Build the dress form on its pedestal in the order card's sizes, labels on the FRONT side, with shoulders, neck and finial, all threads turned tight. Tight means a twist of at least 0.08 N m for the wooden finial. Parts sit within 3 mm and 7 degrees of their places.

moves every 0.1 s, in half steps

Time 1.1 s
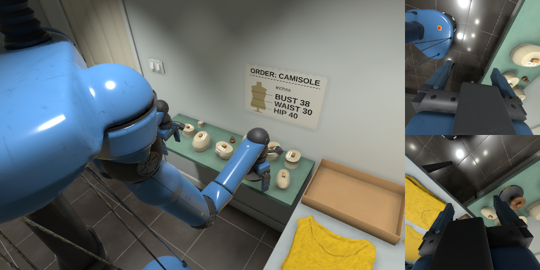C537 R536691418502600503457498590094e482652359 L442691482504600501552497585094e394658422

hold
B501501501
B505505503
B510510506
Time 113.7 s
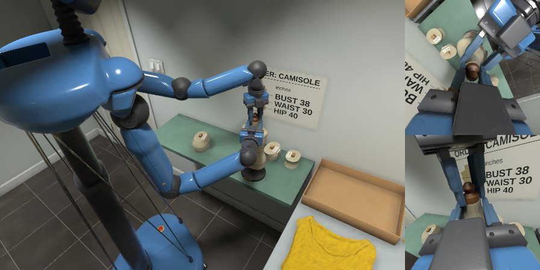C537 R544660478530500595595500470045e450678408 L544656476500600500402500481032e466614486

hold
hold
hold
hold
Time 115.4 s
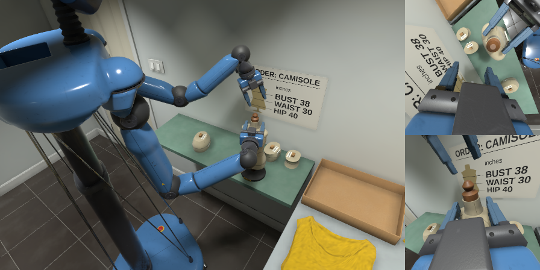C537 R543660475529500596596500471062e449678407 L548641493534594499407533482062e461629495

R477498435 L440488520501500472500
R476498432 L431494506500500475500
R478498437 L438500503500500478500
R483500450 L458510502499500485500
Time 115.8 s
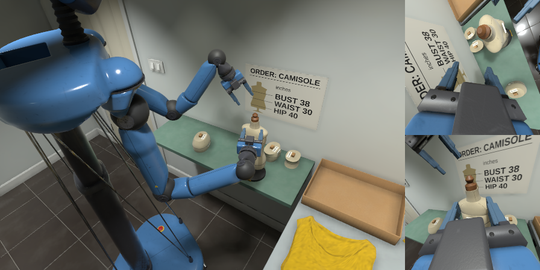C537 R539660460529500596596500471062e444679406 L534639496552585500416551482062e449647497

R490500467 L479518502499500494500
R496500484 L494514501
hold
hold
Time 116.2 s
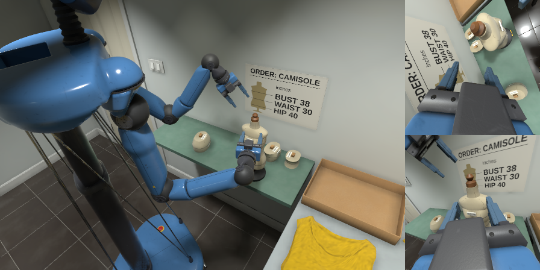C537 R537660456529500596596500471062e443679405 L531642496555584500418554482062e445651497

hold
hold
hold
R500500500
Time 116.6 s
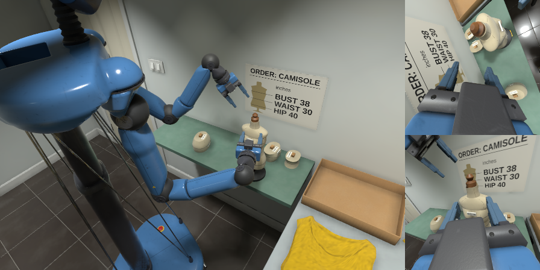C537 R537660456529500596596500471062e443679405 L531642496554584500417553482062e445651497

hold
hold
hold
hold
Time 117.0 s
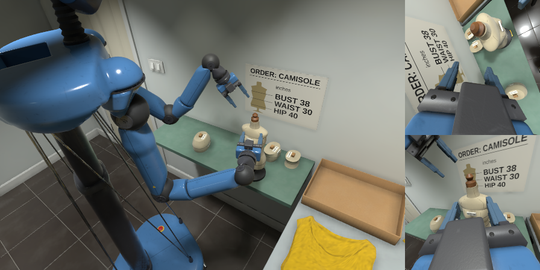C537 R537660456529500596596500471062e443679405 L531642496554584500417553482062e445651497

hold
hold
hold
hold
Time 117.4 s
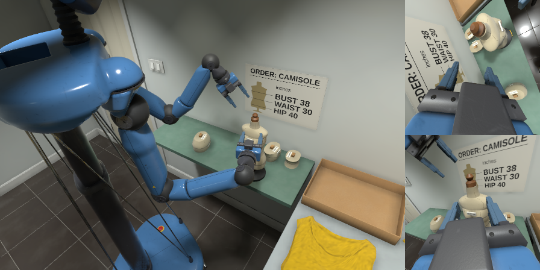C537 R537660456529500596596500471062e443679405 L531642496554584500417553482062e445651497

done
